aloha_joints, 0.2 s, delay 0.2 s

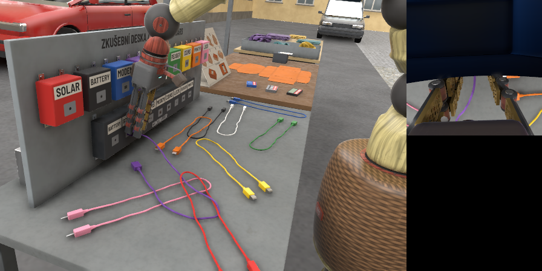R joints -3 25 23 78 -6 43 23, 741 16 102, 21 -6 -98, -28 -96 0, 40. Torso joints 107. Base. Camera 539 814 435, 3 -92 -39, -99 -7 8
[-0.048, 0.431, 0.398, 1.358, -0.101, 0.748, 0.397, 0.30, 0.107, 0.000, 0.000, 0.000]

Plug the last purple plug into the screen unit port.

[-0.145, 0.436, 0.382, 1.327, -0.202, 0.839, 0.837, 0.30, 0.107, 0.000, 0.000, 0.000]
